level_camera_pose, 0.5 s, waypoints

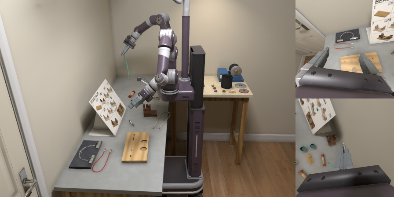R -233 610 2202, -61 75 -27, -79 -55 28, 3. L -111 699 1391, -74 67 -9, 24 39 89, 94. Base. Camera 1021, -2 43 90, 100 4 0
R442653800439575473421445528003 L472675598426567491524539589094 B500500500

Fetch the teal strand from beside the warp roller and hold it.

R442653801439575473421446528000
